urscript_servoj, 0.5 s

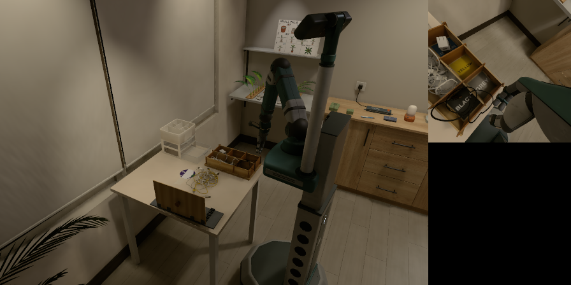R joints 41 41 125 12 41, 357 -213 161, -7 58 -81, 13 -80 -58, 18, tips 15 31 124, 23 64 125, 6 64 125. Torso joints 757. Base. Camera -329 1239 1151, 50 -70 -51, -82 -58 0
servoj([0.7138, 0.7156, 2.1814, 0.2159, 0.7158])
rq_move(207)
set_thumb([0.015, 0.031, 0.124])
set_index([0.023, 0.064, 0.125])
set_middle([0.006, 0.064, 0.125])
set_torso([0.757])
set_base([0.000, 0.000, 0.0000])

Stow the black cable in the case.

servoj([0.7359, 0.7130, 2.2345, 0.2796, 1.6394])
rq_move(200)
set_thumb([0.015, 0.029, 0.125])
set_index([0.023, 0.065, 0.126])
set_middle([0.006, 0.065, 0.126])
set_base([0.000, 0.000, -0.0003])
